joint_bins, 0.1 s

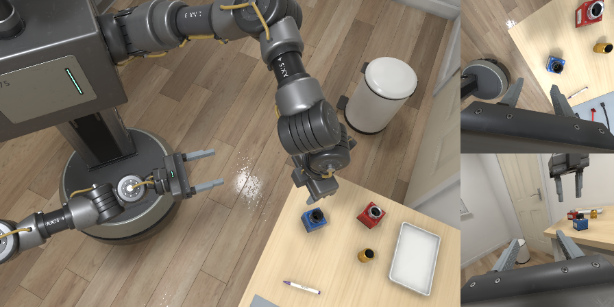R joints 69 -6 -100 91 12 -13 -111, 415 327 101, 10 99 0, 99 -10 0, 75. L joints -48 142 33 73 -73 38 -157, 566 496 153, 0 0 -100, 100 -1 0, 55. Torso joints 584. Camera 769 211 930, -41 18 -90, 38 92 1

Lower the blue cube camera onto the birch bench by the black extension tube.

done
